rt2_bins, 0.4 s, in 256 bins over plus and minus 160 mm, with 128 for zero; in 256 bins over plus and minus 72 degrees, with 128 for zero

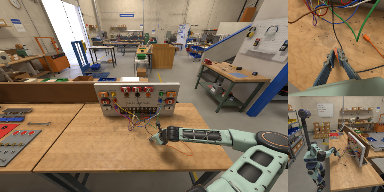R 441 76 38, 43 34 -84, 62 -79 0, 13. Base. Head 0 34. Camera 8 135 728, 83 0 -56, 0 -100 0

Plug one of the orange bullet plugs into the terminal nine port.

0 136 131 131 129 126 89 255 128 128 128 128 128
